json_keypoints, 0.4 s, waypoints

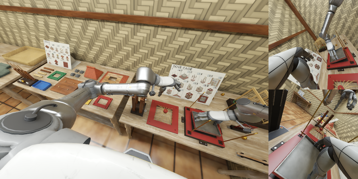R 525 -411 64, 0 6 -100, 0 100 6, 104, tips 8 -14 131, 26 121 131, 4 121 133, -11 113 131. L 529 -78 292, 16 -30 -94, -46 82 -34, 104, tips 9 10 133, 25 -112 135, 6 -113 135, -11 -113 131. Base. Camera 130 21 740, 61 20 -77, 31 -95 0
{"right": {"points": [524.7, -418.0, 183.7, 524.8, -472.3, 60.1, 525.3, -348.8, 67.7], "thumb": [8.2, -14.2, 131.5], "index": [25.8, 121.4, 130.6], "middle": [4.3, 120.9, 133.3], "ring": [-11.4, 113.2, 131.3]}, "left": {"points": [509.4, -42.4, 404.7, 500.8, -27.5, 270.8, 557.6, -129.0, 313.0], "thumb": [8.8, 10.0, 133.1], "index": [24.9, -112.4, 134.9], "middle": [6.5, -112.6, 135.3], "ring": [-11.3, -113.2, 131.3]}, "base": [0.0, 0.0, 0.000]}

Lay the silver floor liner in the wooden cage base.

{"right": {"points": [524.2, -417.6, 174.8, 524.4, -472.0, 51.3, 525.0, -348.5, 58.8], "thumb": [6.0, -35.2, 120.5], "index": [26.7, 132.8, 125.8], "middle": [4.1, 132.6, 129.4], "ring": [-11.4, 113.0, 131.4]}, "left": {"points": [509.0, -41.9, 403.9, 500.3, -27.0, 270.0, 557.2, -128.4, 312.2], "thumb": [8.8, 9.9, 133.1], "index": [24.9, -112.5, 134.8], "middle": [6.5, -112.5, 135.3]}}
